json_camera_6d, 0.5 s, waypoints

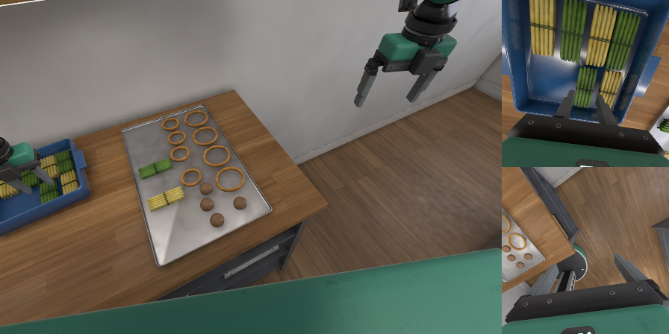R 287 -147 476, 0 61 80, 99 -11 8, 110. L -585 48 618, 0 60 80, 83 -44 34, 42. Base. Camera 587, 0 -60 -80
{"right": {"position": [0.287, -0.147, 0.476], "rotation": [-0.138, -0.788, 0.599, 0.990, -0.110, 0.084], "gripper": 0.110}, "left": {"position": [-0.585, 0.048, 0.618], "rotation": [-0.556, -0.663, 0.502, 0.831, -0.443, 0.336], "gripper": 0.042}, "base": [0.000, 0.000, 0.000]}

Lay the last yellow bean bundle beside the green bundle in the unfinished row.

{"right": {"position": [0.288, -0.147, 0.477], "rotation": [-0.138, -0.789, 0.599, 0.990, -0.109, 0.085], "gripper": 0.110}, "left": {"position": [-0.515, 0.030, 0.595], "rotation": [-0.345, -0.746, 0.569, 0.939, -0.275, 0.209], "gripper": 0.054}, "base": [0.000, 0.000, -0.001]}
